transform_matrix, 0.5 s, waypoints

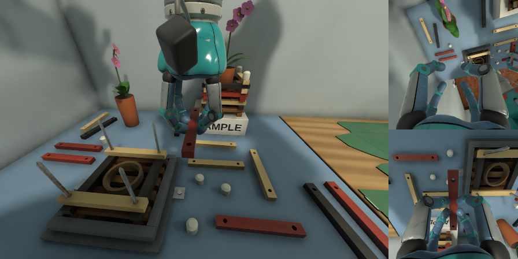R 324 -112 139, 1 0 -100, 97 25 1, 20, tips 0 -17 122, 17 0 121, 0 17 122, -17 0 121. L 537 62 327, 0 0 -100, 0 -100 0, 43, tips 0 28 123, 28 0 123, 0 -28 123, -28 0 123. Base. Head -25 33. Camera 158 -37 245, 76 -35 -54, -42 -91 0
right matrix: -0.253 0.967 0.015 0.324 0.967 0.253 0.002 -0.112 -0.002 0.015 -1.000 0.139; gripper: 0.020; thumb: 0.000 -0.017 0.122; index: 0.017 0.000 0.121; middle: 0.000 0.017 0.122; ring: -0.017 0.000 0.121
left matrix: 1.000 0.002 0.003 0.537 0.002 -1.000 0.002 0.062 0.003 -0.002 -1.000 0.327; gripper: 0.043; thumb: 0.000 0.028 0.123; index: 0.028 0.000 0.123; middle: 0.000 -0.028 0.123; ring: -0.028 0.000 0.123
base: 0.000 0.000 0.000
head: -0.436 0.575

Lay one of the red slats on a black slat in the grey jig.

right matrix: -0.254 0.967 0.015 0.326 0.967 0.254 0.007 -0.035 0.002 0.016 -1.000 0.161; gripper: 0.006; thumb: 0.000 -0.004 0.115; index: 0.000 0.000 0.112; middle: 0.000 -0.002 0.112; ring: 0.002 0.000 0.110
left matrix: 1.000 0.001 0.003 0.537 0.001 -1.000 0.002 0.062 0.003 -0.002 -1.000 0.328; gripper: 0.044; thumb: 0.000 0.029 0.123; index: 0.029 0.000 0.123; middle: 0.000 -0.029 0.123; ring: -0.029 0.000 0.123
head: -0.434 0.574
